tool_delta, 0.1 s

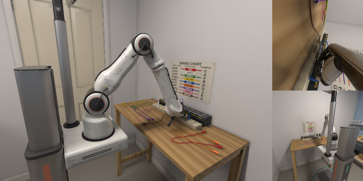R 384 426 950, 82 48 32, -34 -5 94, 0, tips 22 53 154, 26 80 157, 9 64 89, -15 61 80, -31 59 72. Base. Camera 472, 0 24 97, 100 -1 0

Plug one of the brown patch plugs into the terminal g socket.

R500502500502500497501t503510496i502489494m500500501r500499500l501500500 B500500500
